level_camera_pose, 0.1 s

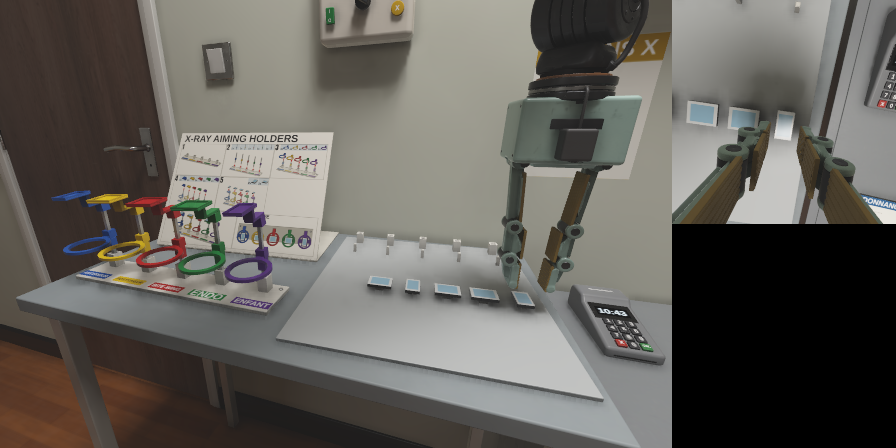R 289 214 416, -1 100 0, 96 1 -26, 35. Camera 284, 0 31 95, 100 1 0
R572553354499600500596501474035

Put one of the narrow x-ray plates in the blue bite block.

R572554354500600500596500474035
